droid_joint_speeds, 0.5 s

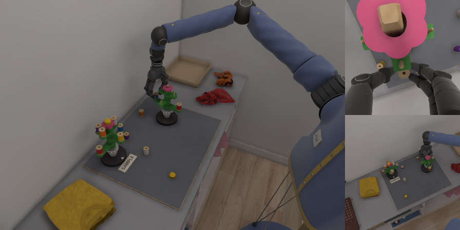R joints 118 46 -130 84 -72 22 73, 851 -483 159, 1 3 -100, 62 78 3, 32, tips 0 -28 177, 15 26 178, -15 26 178. Torso joints 624. Base. Camera 595 651 987, 10 -75 -65, -98 -17 4

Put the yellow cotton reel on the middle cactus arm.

[0.11, 0.02, -0.11, -0.08, -0.04, 0.09, -0.40, 0.79, 0.000, 0.000, 0.000, 0.000, 0.000, 0.000, 0.000, 0.000, 0.000, -0.001, 0.000, 0.000, 0.000]
